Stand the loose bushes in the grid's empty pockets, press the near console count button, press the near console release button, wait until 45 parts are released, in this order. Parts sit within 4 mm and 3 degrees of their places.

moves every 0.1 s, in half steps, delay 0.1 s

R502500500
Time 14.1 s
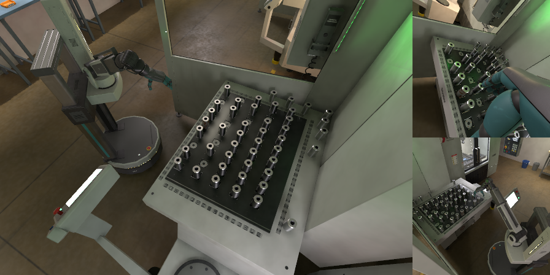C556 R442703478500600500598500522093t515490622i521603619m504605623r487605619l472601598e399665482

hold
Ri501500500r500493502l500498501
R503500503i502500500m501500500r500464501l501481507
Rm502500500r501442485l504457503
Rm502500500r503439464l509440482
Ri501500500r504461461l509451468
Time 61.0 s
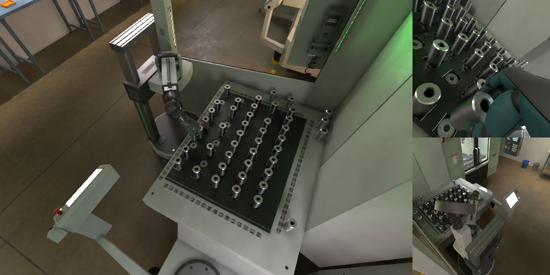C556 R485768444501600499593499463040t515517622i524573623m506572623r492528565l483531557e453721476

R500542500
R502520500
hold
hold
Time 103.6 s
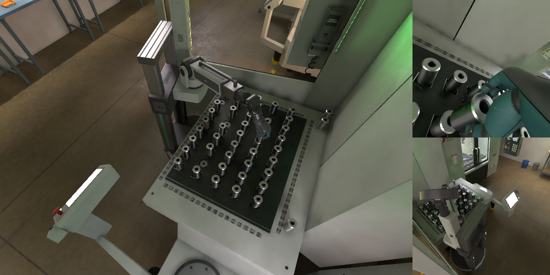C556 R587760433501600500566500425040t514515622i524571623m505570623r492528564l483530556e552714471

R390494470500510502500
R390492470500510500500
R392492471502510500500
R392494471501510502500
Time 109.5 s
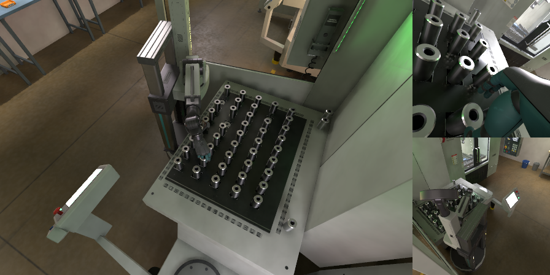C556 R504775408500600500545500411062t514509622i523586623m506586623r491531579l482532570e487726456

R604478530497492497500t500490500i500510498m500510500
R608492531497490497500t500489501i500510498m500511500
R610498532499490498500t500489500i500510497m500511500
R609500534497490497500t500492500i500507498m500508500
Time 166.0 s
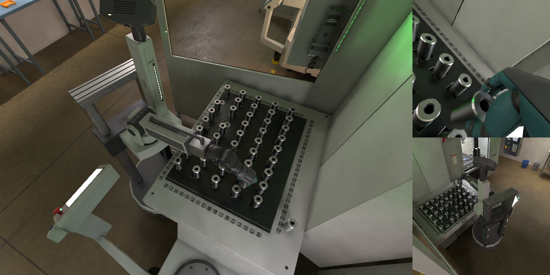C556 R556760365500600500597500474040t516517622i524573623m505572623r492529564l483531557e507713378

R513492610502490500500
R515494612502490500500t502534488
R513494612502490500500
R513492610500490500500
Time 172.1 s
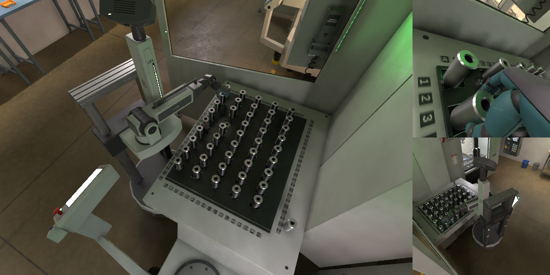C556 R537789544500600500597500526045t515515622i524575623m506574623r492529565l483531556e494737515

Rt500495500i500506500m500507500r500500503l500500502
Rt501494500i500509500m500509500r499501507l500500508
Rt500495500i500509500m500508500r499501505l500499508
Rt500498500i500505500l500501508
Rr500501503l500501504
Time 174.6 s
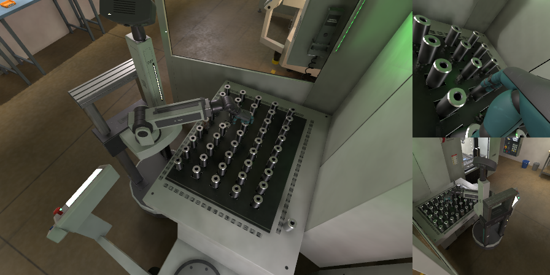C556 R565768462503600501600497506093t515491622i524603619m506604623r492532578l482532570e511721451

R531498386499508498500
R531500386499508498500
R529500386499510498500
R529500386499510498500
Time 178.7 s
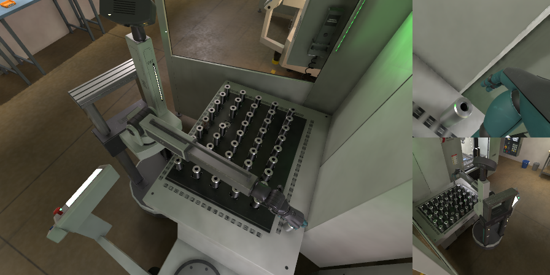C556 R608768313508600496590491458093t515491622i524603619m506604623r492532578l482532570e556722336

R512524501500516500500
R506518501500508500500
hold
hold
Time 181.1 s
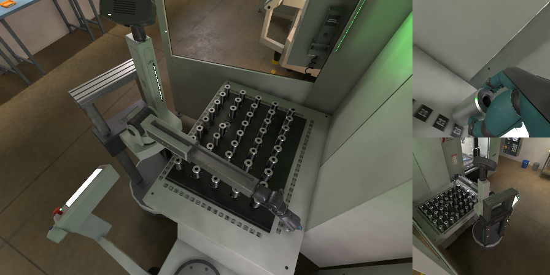C556 R611789313508600495584491446042t515524621i523582624m506580622r492529571l484530561e560740340

R484502507506500508500t503522492i499491500m500491499r500499496l500501498
R479502511508500510500t502517494i499492499m500493499r500499496
R481500510506500510500t502509497i499496499m500497500r500500496l500501499
R488498506t501504499i500498500m500498500r500500497l500500499
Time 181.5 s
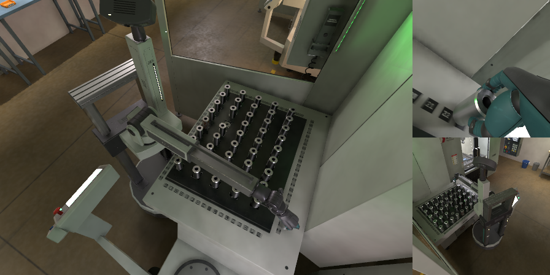C556 R607789315502600499584498446042t515524621i524582623m506581622r492528567l483530558e559738340

R494498501501500502500t500501500i500500501m500499500r500500501l501500500
Rt499499501i500497501l500500501
R499498498t499499500i500499500m500499499
Ri500499500m500500499l500500501
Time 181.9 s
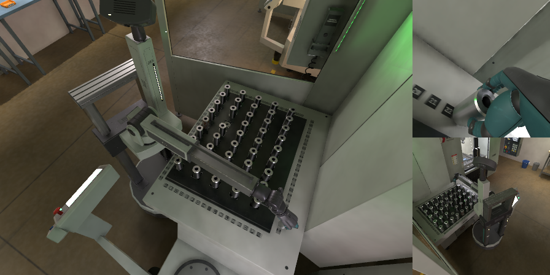C556 R607789316500600500584500446046t515522622i524585623m506582622r492528568l483530558e559737340

Rt500499500i499500500m500501500
Rt500497500i499502500m500503500
Rt500490500i500508498m500507500r500501503l500500504
Rt500487501i500511498m500506501l500499505
Rt500489500i500512497m500503501r500501503l500501507
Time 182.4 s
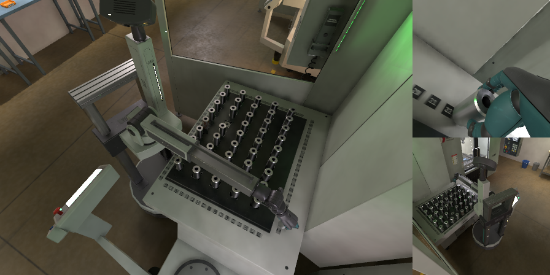C556 R607789316500600500584500446053t515519622i524588623m506585622r492528569l483530559e559737340

Ri500505499r500501503
Rt500497500i500499500r500501503l500501504
Rr500501503
Ri500497501r499501503l500501502
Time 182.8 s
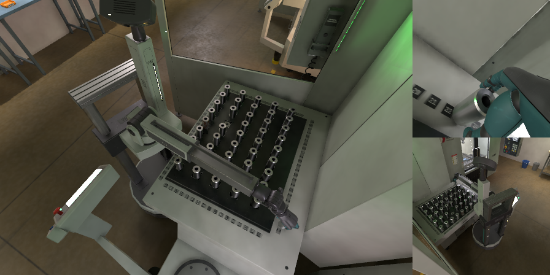C556 R606789316500600500584500446070t515507622i524597621m506588623r492530574l483531566e559738340

Ri500498501r499501503l500501502
Ri500490502m500498500l500502504
R503500497t500503500i500490501m500495500
R507500496i500489501
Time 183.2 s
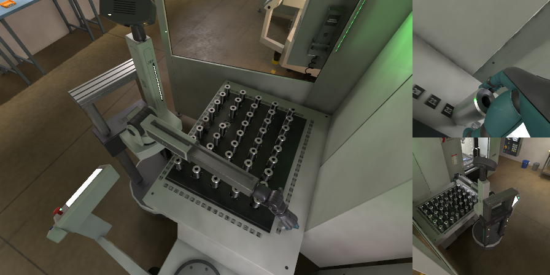C556 R607789316500600500584500446066t515507622i524590623m506587623r491531578l482532569e559737340

R507500496t500503500i500496500m500496500
R505500495498500500500t500502500i500497500l500500501
Rt500502500i500497500m500497500
Rt500503500i500496500m500495500
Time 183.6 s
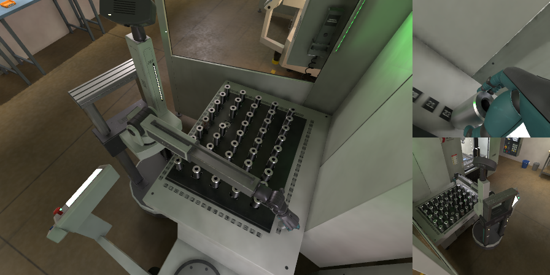C556 R608789315500600499584499446057t515510622i524583623m506582623r491531579l482532570e561738339

Rt500504500i500496500
Rt500504500i500496500m500495500
Rt500504500i500496500m500495500
Rt500503500i500495500m501495500
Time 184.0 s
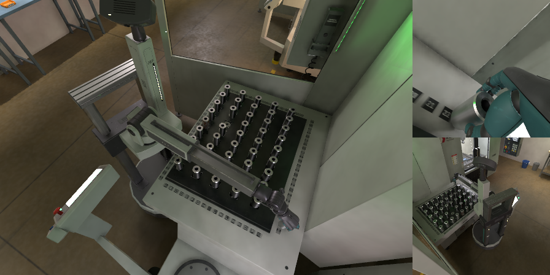C556 R608789315500600499584499446047t515515622i524578623m506577623r491531579l482532570e561738340

Rt500503500i500494500m501495500
Rt500498500i500494500m501500500
Rt500511498i499494499m500494498r500499498l501500499
Rt502524494i499488498m499488496r501499496l501499497
Rt503534489i498483496m499483494l502499496
Rr500499496l502499496
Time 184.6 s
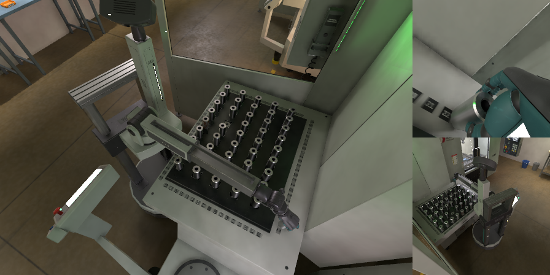C556 R608789315500600499584499446042t515517622i524574623m506574623r491531578l482532569e561738339

Rt503534489i498481496m499481494r500499496l501499496
Rt503533489r500499496l501499496
Rr500499496l501499496
R498496500m500482494r500499496l501500496
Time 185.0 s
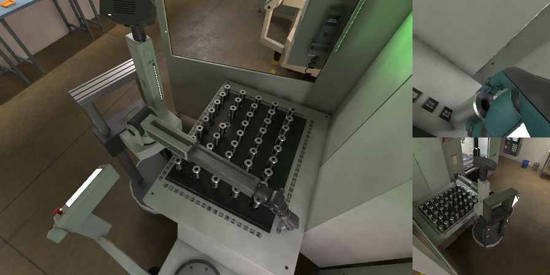C556 R608789315500600499584499446040t515518622i524573623m506573623r492530573l484530563e561738339

R498480500r500499496
R498460500r500499496
R499430498t503534488r500499496l500500498
R498402501
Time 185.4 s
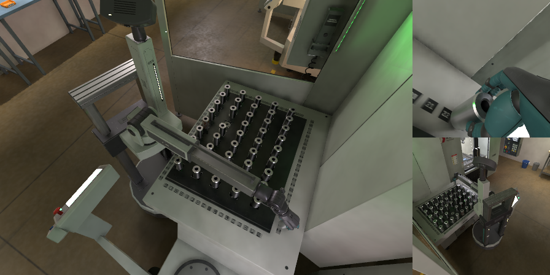C556 R608786315500600499584500446040t515517622i524573623m506573623r492529569l484530559e561735340

R493388511r500500496l500501499
R487388528500502498500
R476412558
R467440587500502500500
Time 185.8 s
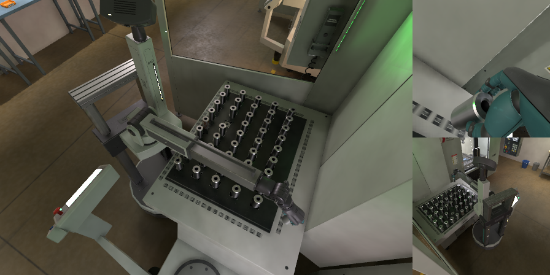C556 R607767317501600499584499446040t515517622i524573623m506573623r492528566l484531557e560718342

R462470602500504500500t504534488r500501497
R458484607
R458494607502502500500
R458494607501502502500
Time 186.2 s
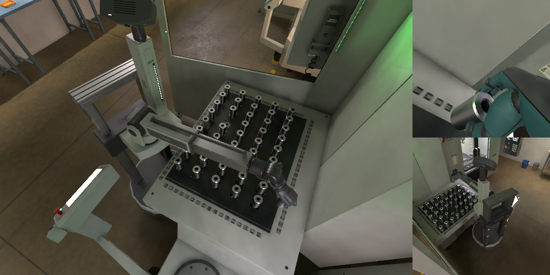C556 R600759337502600499583498444040t515517622i524573623m506573623r492529565l483531557e551712361

R458494607501504502500
R458492607502504500500
R458492607
R458492607500502500500
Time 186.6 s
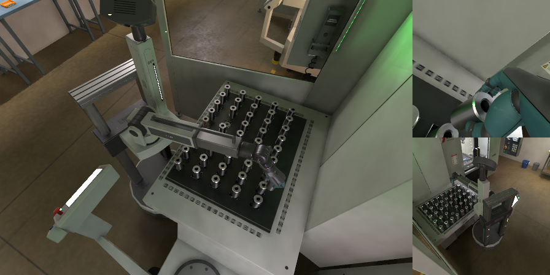C556 R591760361501600499581499442040t516517622i524573623m506573623r492529564l483531557e542713383

R460494608500504500500
R461494606502504500500
R461492606501504502500
R461492606
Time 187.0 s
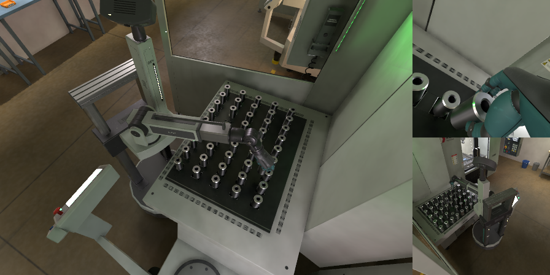C556 R582760384502600499580498440040t516517622i524573623m506572623r492529564l483531557e533713404

R461494606502502500500
R461494606502502500500
R459494605502504500500
R461494606
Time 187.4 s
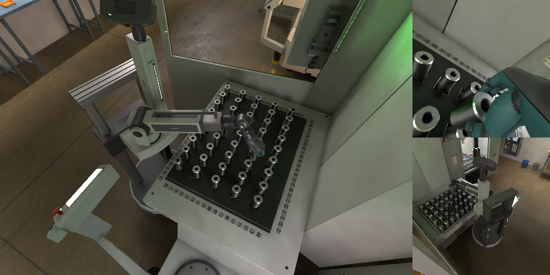C556 R573760406501600499578498438040t516517622i524573623m506572623r492529564l483531557e524714423

R460494608501504502500
R461492606
R461492604502502500500
R461494606502502500500
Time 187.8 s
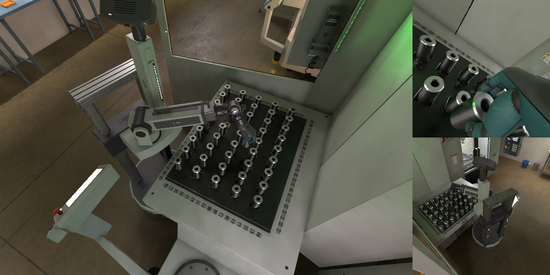C556 R565760429501600499576498436040t516517622i524573623m506572623r492529564l483531557e516714443

R461494606502504500500
R461494606501504502500
R461494606
R463494606502502500500
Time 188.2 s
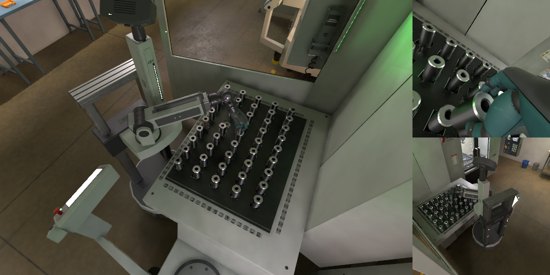C556 R556760452501600499575498434040t516517622i524573623m506572623r492529564l483531557e508714461

R463494606502504500500
R463498604
R464516600501502502500
R466536591501502502500
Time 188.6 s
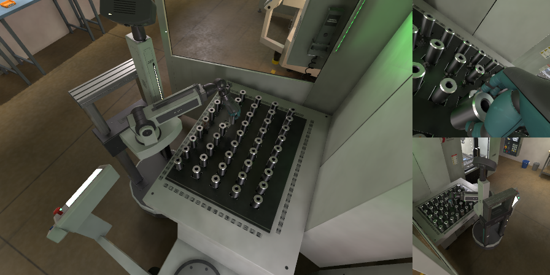C556 R547760475502600499573498432040t516517622i524573623m506572623r492529564l483531557e501715480

R478558560
R489572530
R498564508
R500544500502500500500
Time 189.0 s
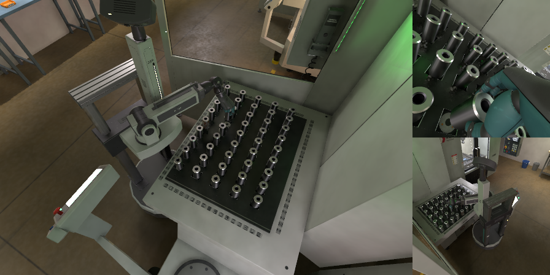C556 R542772489501600499572498431040t516517622i524573623m506572623r492529564l483531557e498724491

R500518498
hold
hold
R499494496
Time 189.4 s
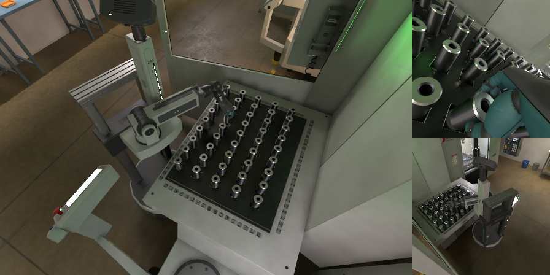C556 R542779490501600499572499431040t516517622i524573623m506572623r492529564l483531557e498730492

hold
R501498494
R504502493
R504508491t502535488i497482496m500483494
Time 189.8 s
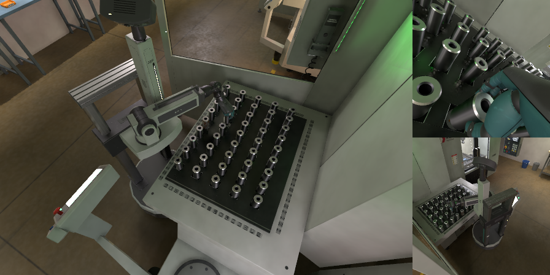C556 R542780489501600499572499431040t516517622i524573623m506572623r492529564l483531557e498730491

R502510492
R501510494
R501510496
R501510496
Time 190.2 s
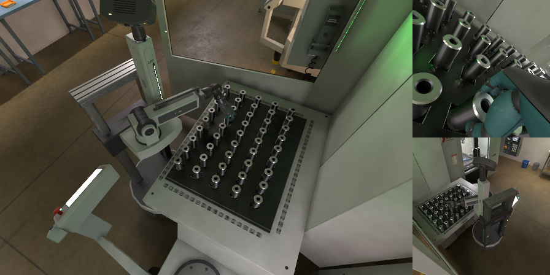C556 R543784488501600499573499431040t516517622i524573623m506572623r492529564l483531557e498733490

R499508498
R499506498
R499506498
R500502498
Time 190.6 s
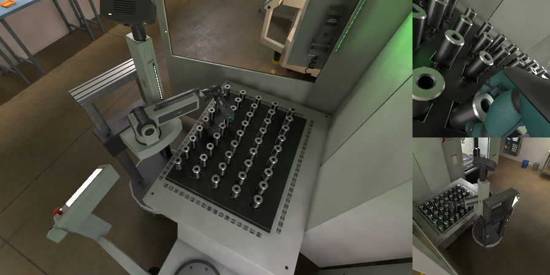C556 R542787488501600499572499431040t516517622i524573623m506572623r492529564l483531557e498736490

R500504498t501527493i498486498m500487496l500500501
R500504498t500509499i499495500m500496499r500500499l500500501
R500504498t500499500i500501500m500501500r500500501l501500500
Rr500500501l501500500
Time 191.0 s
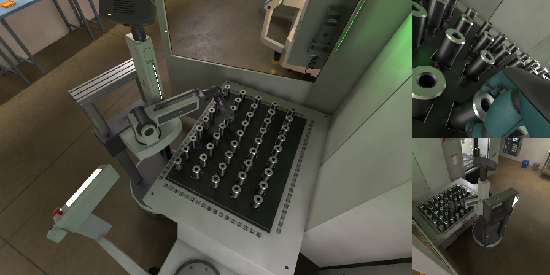C556 R543788488501600499572499431042t515516622i524573623m506573623r492529564l483531557e499737491

Rt500499500i500501500m500501500r500500499
Ri500501500r500500499
Rt500498500i500503500m500503500
Rt500496500i500506500m500507500r499500503l500499503
Rt500495500i500509500m500510500r499501507l499500508
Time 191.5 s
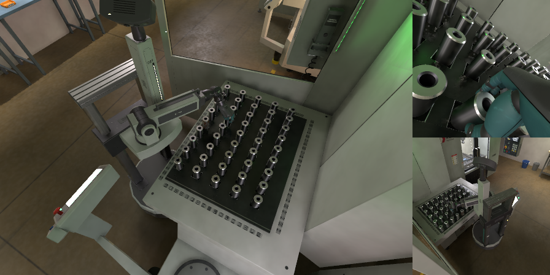C556 R543789488501600499572499431046t515514622i524576623m506575623r493529565l484531556e499737491

Rt500495500i500509500m500509500r499501505l499500506
Rr500500503l499502507
Rt500499500i500502500r500501503l500501506
Rl500501506
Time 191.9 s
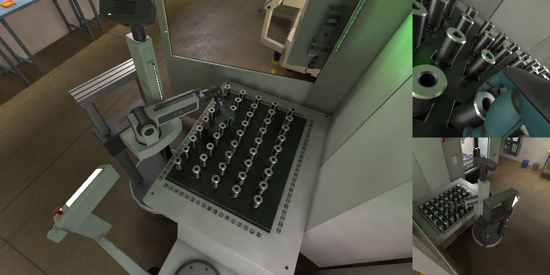C556 R543789488501600499572499431062t515509622i524586623m506586623r492530571l482531563e499737491

R499496496r500501503
R499468496r499501503l500501504
R501436496r499501503l500501502
R501410494l500501502
